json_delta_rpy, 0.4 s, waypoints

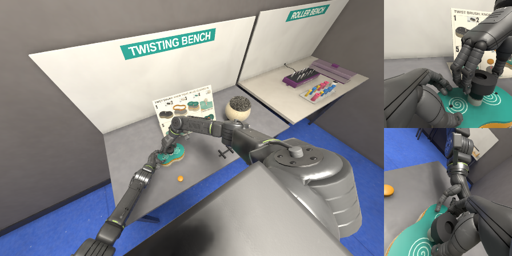R 501 -121 102, 0 -2 -100, -8 100 -2, 55, tips 13 5 105, 20 72 106, 5 73 106, -8 33 54, -18 33 47. L 502 -66 67, 9 -70 -70, -99 -3 -10, 42, tips 14 -12 104, 20 -67 105, 5 -66 105, -8 -34 56, -17 -33 50. Base. Head -31 52. Camera 114 -40 790, 53 -32 -79, -52 -85 0

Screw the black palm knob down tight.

{"right": {"position": {"x": 0.2, "y": 3.3, "z": 2.7}, "rotation": {"roll": 1.3, "pitch": 0.4, "yaw": 21.6}, "thumb": {"thumb_x": -0.3, "thumb_y": -0.1, "thumb_z": 0.0}, "index": {"index_x": 0.4, "index_y": 0.4, "index_z": 0.0}, "middle": {"middle_x": 0.0, "middle_y": 0.2, "middle_z": 0.0}, "ring": {"ring_x": -1.0, "ring_y": 0.6, "ring_z": 1.3}, "little": {"little_x": 0.0, "little_y": 0.0, "little_z": 1.8}}, "left": {"position": {"x": -0.8, "y": 1.3, "z": -9.0}, "rotation": {"roll": 0.6, "pitch": 0.3, "yaw": 0.0}, "grip": 0.58, "thumb": {"thumb_x": -11.0, "thumb_y": 4.0, "thumb_z": 0.0}, "index": {"index_x": 0.0, "index_y": -0.3, "index_z": 0.0}, "middle": {"middle_x": -2.4, "middle_y": -1.8, "middle_z": 1.6}, "ring": {"ring_x": -0.9, "ring_y": 0.0, "ring_z": 0.1}, "little": {"little_x": 0.3, "little_y": 0.0, "little_z": 0.0}}, "head": {"pan": 0.1, "tilt": 0.0}}
